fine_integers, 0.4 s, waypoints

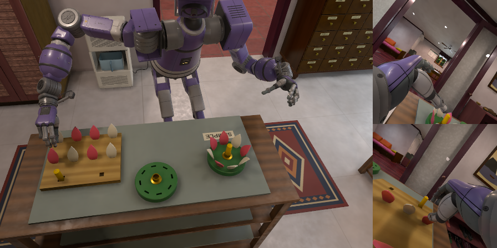R 331 -617 826, 52 -8 -85, 84 -12 53, 31, tips 14 24 124, 24 70 125, 6 70 125, -10 40 66. L 436 254 946, 40 -91 -12, -86 -33 -38, 96, tips 15 12 123, 21 -106 124, 4 -106 125, -13 -107 122. Base. Camera 1055 -346 1612, -63 23 -74, 30 95 3
33056,-61690,82577,20263,17481,5007,3105,1438,2366,12438,2379,6976,12504,633,6966,12511,-999,3996,6568,43625,25425,94597,14598,-14250,16791,9600,1503,1197,12309,2112,-10566,12423,396,-10620,12530,-1256,-10690,12154,0,0,0

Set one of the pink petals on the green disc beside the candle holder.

32404,-63749,81245,20284,17370,5018,3091,1452,2374,12440,2377,6981,12502,631,6976,12516,-1001,4025,6509,43653,25400,94562,14602,-14248,16790,9600,1502,1195,12310,2112,-10562,12425,396,-10616,12531,-1257,-10692,12153,3,-2,0
